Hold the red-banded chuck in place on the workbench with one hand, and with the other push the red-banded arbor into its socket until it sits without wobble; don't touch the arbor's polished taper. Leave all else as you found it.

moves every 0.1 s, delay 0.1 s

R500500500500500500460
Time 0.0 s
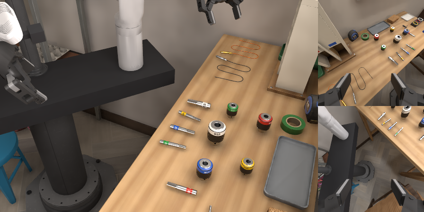C541 R436601383528587541547525415085e360497397 L550604467529576442411498454085e474487500

R507503497499502500460
R519507493498506499460
R532512490497510499460
R541515486496514499460
R548519483496516499500
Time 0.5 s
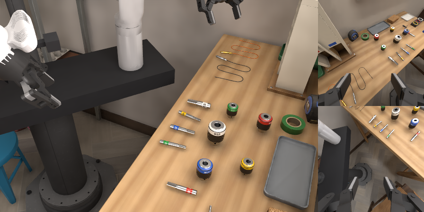C541 R448606379534588533534521409045e366500396 L550604467529576442411498454085e474487500

R552520481495517498500
R555521480494518498500
R556520481494519497500
R556521480494519497500
R555521480493519498500e541524517
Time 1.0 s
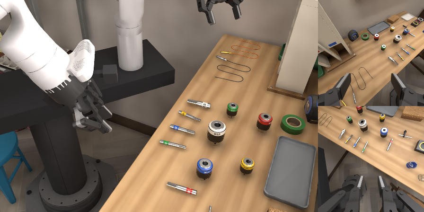C541 R478617368544589512502512401032e384510397 L550604467529576442411498454085e474487500

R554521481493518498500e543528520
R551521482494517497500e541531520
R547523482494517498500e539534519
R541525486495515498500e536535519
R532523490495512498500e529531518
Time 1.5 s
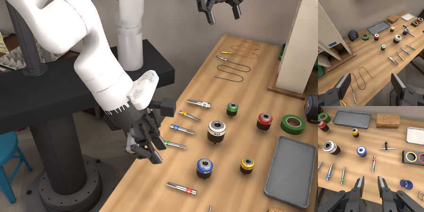C541 R505630358546588489471503404032e407528406 L550604467529576442411498454085e474487500

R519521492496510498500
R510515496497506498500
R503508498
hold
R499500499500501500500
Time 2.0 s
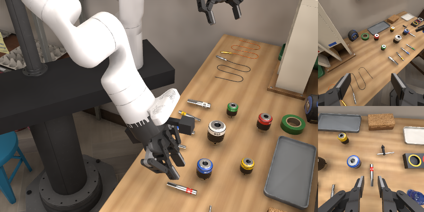C541 R510636356546587481463500407032e413535410 L550604467529576442411498454085e474487500

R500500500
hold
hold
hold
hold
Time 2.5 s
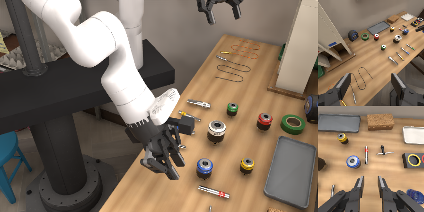C541 R510636356546587481462500408032e413535410 L550604467529576442411498454085e474487500

R497496501499499498517 L499502491500500503460
R495492503499498495500 L497504481500501506460
R493488505498497493500 L496506471500502508460
R491488508498497492500 L496508465500502510500
R492489513498497491500 L496510461501501510500
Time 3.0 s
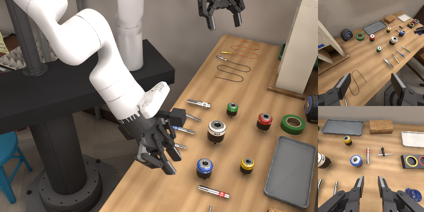C541 R507632359555581481465501406043e406526409 L549607455517579441411487456080e480488504

R494490516497496491500 L496510461501501510460
R496493518498496492500 L496511460501502510465
R497495517498497492500 L497512461501502509500
R498495517498497491500 L497512460502502509500
R498496519498496492500 L497512460502502509500
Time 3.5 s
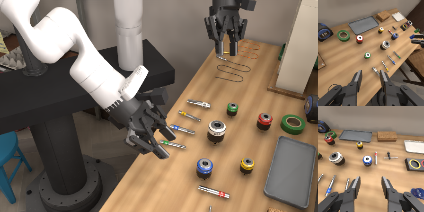C541 R505628368569570481472502404049e395518398 L547614433500582443414471459032e500491505

R500495518498496492500 L497512459502502509500
R501496519498496491500 L497512458503502509500
R500498518498497491500 L496512456504502509500
R500498519498497491500 L496512456506501508500
R501498520498496491500 L496511456507500508500
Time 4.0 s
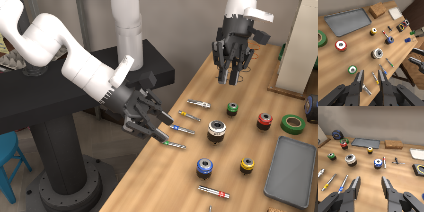C541 R504626378580557483478501402049e389521381 L545621409483585449419459459032e520498491

R500500517498496492500 L495509457507500507500
R500500515499497493500 L495507459508499506500
R501500515499497493500 L494505459509498506500
R501500511499498495500 L493504461510497505500
R500501508499498496500 L493503463511496503500
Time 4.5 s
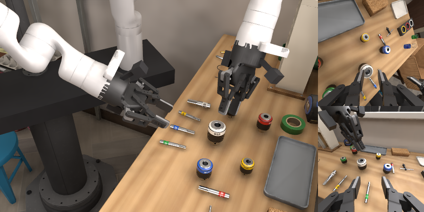C541 R505625386587546486484500401049e390527374 L542625387473589463425456450032e526507467

R500500506 L493501463512494502500e486514450
L493500463513493502500e479517444
R500500500500500499500 L492500463514491502500e475521443
R500501500 L492500464515490501500e475527443
L492502466515489500500e481531449
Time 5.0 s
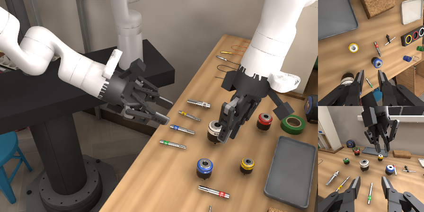C541 R505625388589544486485500401049e391529373 L538625366473595483436469429032e516518438

L494504470514489499500
L495507473513489499500
L496510475512489500500
L496513480511489500500
L498517485510490500500
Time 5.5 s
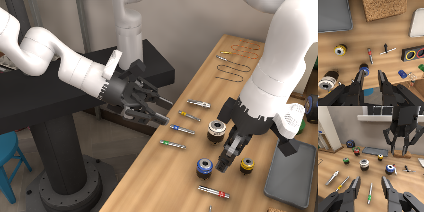C541 R505625388589544486485500401049e391529373 L535628352476597501453489412032e513539417

L499518490509491500500
L500518496507492500500
L501513499504494500500
L502506500502497500500
hold
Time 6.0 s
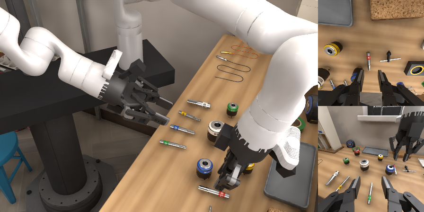C541 R505625388589544486485500401049e391529373 L534635349476597509465500406032e515553410

hold
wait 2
L500500500
hold
hold
L510507500499499498500
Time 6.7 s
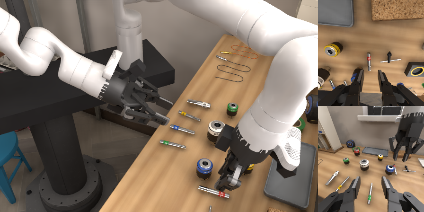C541 R505625388589544486485500401049e391529373 L534636349476597509465500406032e515553410

L518516500498498496500
L515527501499498497500
L504532500499499498500
L500525500
L500513500
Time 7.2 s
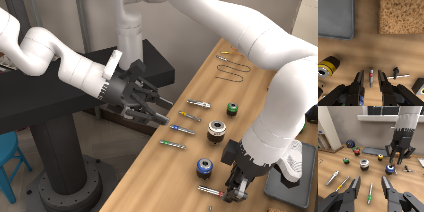C541 R505625388589544486485500401049e391529373 L539649349480598507467500406032e516555410

hold
hold
hold
hold
hold
L500501500500500500468
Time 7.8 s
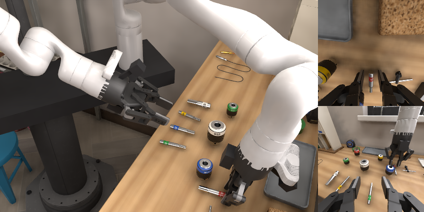C541 R505625388589544486485500401049e391529373 L539650349480598506467500406032e515555410

hold
hold
L500500500
hold
hold
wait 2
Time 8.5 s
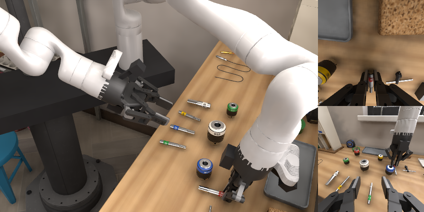C541 R505625388589544486485500401049e391529373 L539650349480598507467500406011e515555410

hold
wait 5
L501490500499500499500
L501480500498499497500
L501473498495499494500
L500476499493499491500
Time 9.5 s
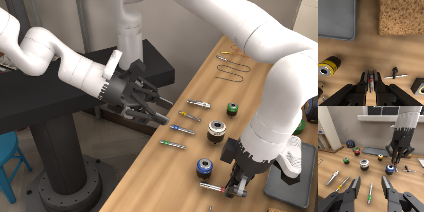C541 R505625388589544486485500401049e391529373 L540643349485599502468497405011e512546412

L502475499491498488500e464452516
L503469498489498486500e459450520
L504467500489499484500
L506468504490500483500
L507468506490502482500
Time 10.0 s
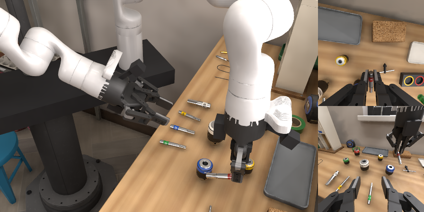C541 R505625388589544486485500401049e391529373 L542627349511598483468487406011e492521424

L509470510491503481500
L510474514492505481500
L512480517494507482500
L512483518495508482500
L512489519496509484500
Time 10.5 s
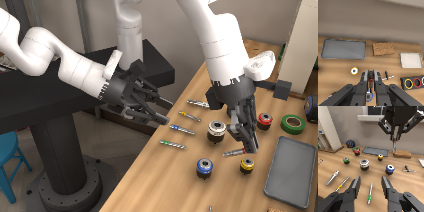C541 R505625388589544486485500401049e391529373 L548614357540586466453487413011e476506439

L511493520497511485500
L512496521498511486500
L510497520497512488500
R501500500 L510499521497513489500
R507500503 L512501523497513490500
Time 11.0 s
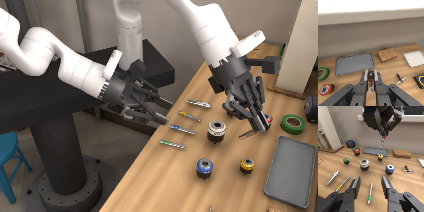C541 R505625388589544486485500401049e391529373 L554612368550572452433497426011e475500448

R515500505 L510501522497513491500
R522500509 L510501522497513492500
R526500509 L510501522496514493500
R529500511 L510501522495514494500
R530500511 L509502521495513496500
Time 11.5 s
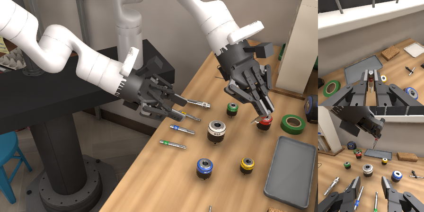C541 R517625392589544486485500401049e399532380 L560612380546560435417505445011e490497458

R532499512 L508503520495513497500
R534500513 L509503521495513497500
R535500513 L509504522494514497500e545509514
R535501512 L510503522493513498500e549512515
R534501511 L510503522492513499500
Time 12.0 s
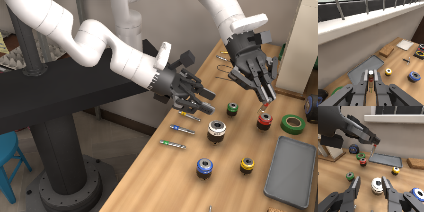C541 R536625399589544486485500401049e409538392 L564613392532550420406506466011e511500465

R533503511 L510502521491513500500
R534505510 L512503523490513500500
R534507509 L512503524489513500500
R531510507 L512503524488513501500e555532525
R527513504 L512502522487512501500
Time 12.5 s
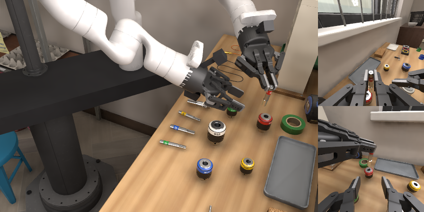C541 R555628404589544487485500401049e420548406 L568614404511533406401502489011e537512475

R519513501 L511501519489510501500
R512511499 L507501513492507501500
R506505498 L505501507496504501500
hold
R499500499
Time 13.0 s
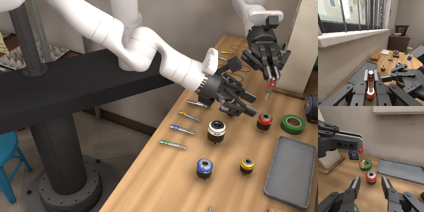C541 R561633404589544486485500401049e424556411 L571614410500521402400500500011e550522482

L501501500
hold
R500500500
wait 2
R505505499 L500502499
R510511498 L500505496
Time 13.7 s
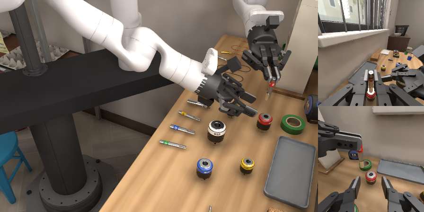C541 R561633404589543486485500401049e424557411 L572614410500521402400500500011e550522482

R513516498 L500508493
R514514497500500500500 L499509492
R514513498 L500510492
R513513498 L500509491
R510511500 L499507494
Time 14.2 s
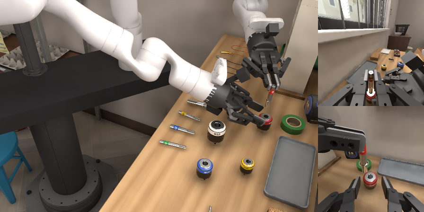C541 R568641402589544486485500401049e429570419 L572619406500521402400500500011e553526479

R506505501 L500504497
R503500501 L501502499500499500500
L500501499
hold
hold
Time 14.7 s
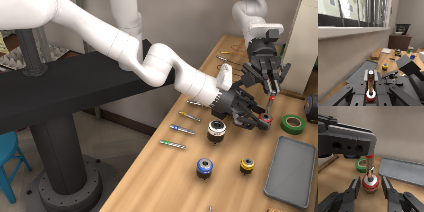C541 R571643402589544486485500401049e430573422 L572620405501521402400500499011e554527478

R500499500500500500460
R500499500500500500460
R500499500500500500460
R500500500500500500460
R500500500500500500464
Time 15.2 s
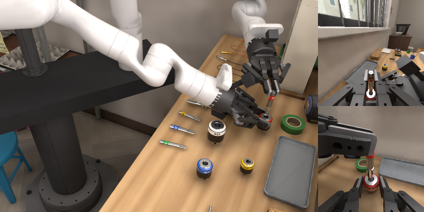C541 R571643402589544486485500401035e429573422 L572620405501521402400500499011e554527478

hold
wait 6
L500501500
L500503499499500499500
L501505499
L501506500
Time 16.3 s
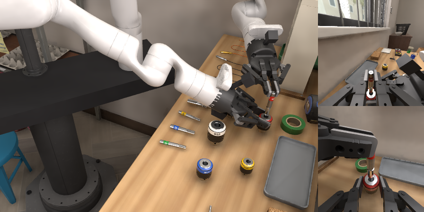C541 R571643402589544486485500401035e429573422 L572622405501520402400501499011e555529478

L500504500
L499504500
L500504500
L500505500
L500503500
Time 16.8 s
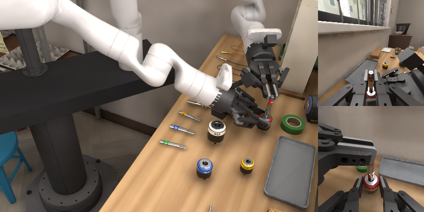C541 R571643402589544486485500401035e429573422 L572624405501520402400501499011e556530478

hold
L501500500
hold
hold
L500504500
L500508501
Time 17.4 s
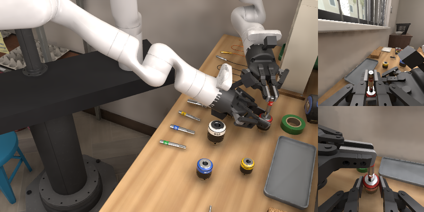C541 R571643402589544486485500401035e430573422 L572625405501520402400500499011e557531477

L500510501501500500500
L500512501
hold
hold
L501502500
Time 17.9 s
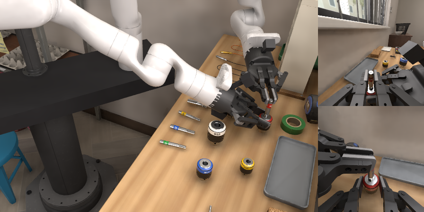C541 R571643402589544486485500401035e430573422 L572627405501520402400501500011e559534477

L501499500501500500500
hold
hold
L500499500499499499511
hold
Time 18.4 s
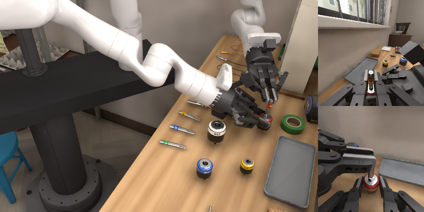C541 R571643402589544487485500401035e430573422 L572627405501520402400501499011e558533477

L500499500500500500500
hold
hold
hold
L500500500
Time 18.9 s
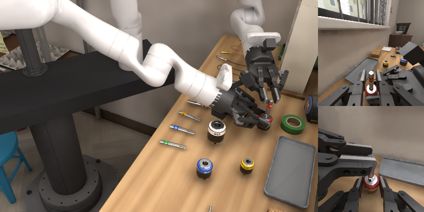C541 R571643402589544486485500401035e430573422 L572626405501520402400501499022e558533478

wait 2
L500494499504500500500
L500488498509500500500
L499485498510501501500
L500490499509500501500
L501493500
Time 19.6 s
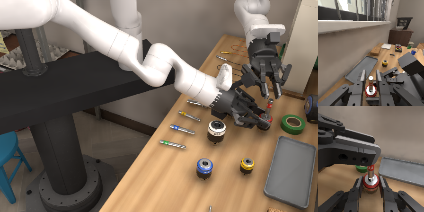C541 R571643402589544486485500401035e429573422 L572621404501532405400500499022e547521476

L499497499502500500500
hold
hold
L500500500500500500478
hold
hold
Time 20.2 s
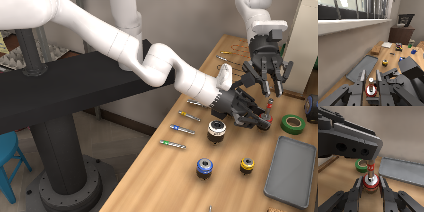C541 R571643402589544486485500401035e430573422 L572621404501534406400500499022e546519475

hold
hold
hold
hold
hold
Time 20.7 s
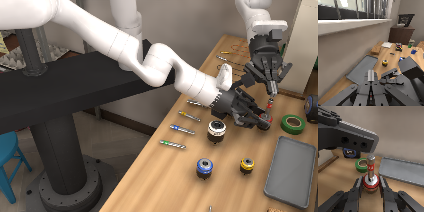C541 R571643402589544486485500401035e430573422 L572621404501534406400500499000e546519475

L500504501
L500507501
L500507500
L499506500501500500500
L499509501502500501500
L499512502
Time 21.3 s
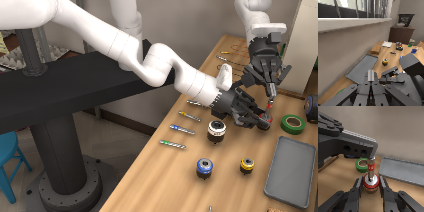C541 R571643402589544486485500401035e430573422 L572622404501534406400500499000e547520475

L499516503503500502500
L499519503e505508493
L498521503504499502500
L498523503
L498524504505499503500
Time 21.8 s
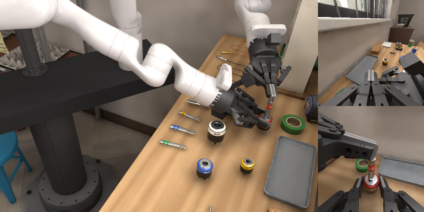C541 R571643402589544486485500401035e430573422 L572623404501533406400500499000e548522474

hold
L498521504
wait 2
L498520503
L499516503505500502500
L499512502504500501500
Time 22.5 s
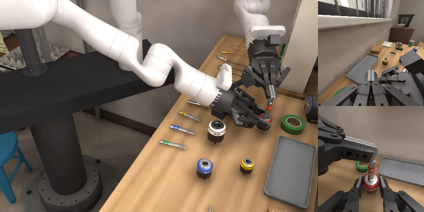C541 R571643402589544486485499401035e430573422 L572624404501533406400500499000e548522474

L499507501502500500500
L500502500501500500500
L500497500
L500493500
hold
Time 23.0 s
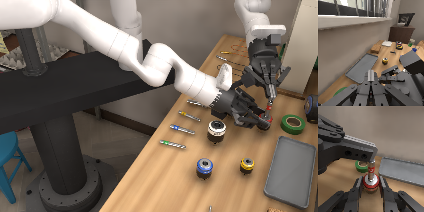C541 R571643402589544486485500401035e429573422 L572622404501534406400500499000e547520475

L500498500
hold
hold
L500500500500500500522
hold
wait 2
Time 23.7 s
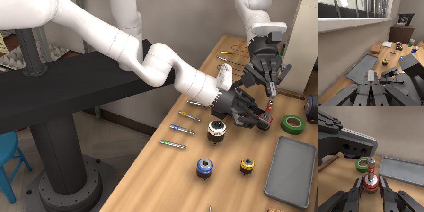C541 R571643402589544486485500401035e429573422 L572622404501535406400500499000e546520475

hold
hold
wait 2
L500501500
L500504499
L500508499
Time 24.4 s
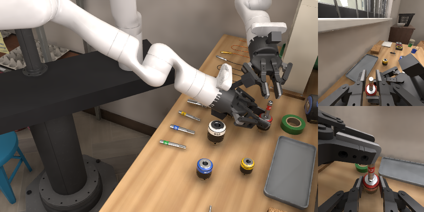C541 R571643402589544486485500401035e429573422 L572622404501535406400500499022e547520474

L500512499
L501512500
L501510500
L500506500
hold
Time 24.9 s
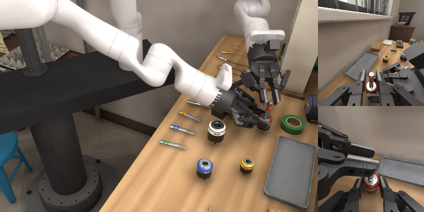C541 R571643402589544486485500401035e429573422 L572628404501534406400500499022e551525474

hold
hold
L500500500500500500478
hold
hold
hold
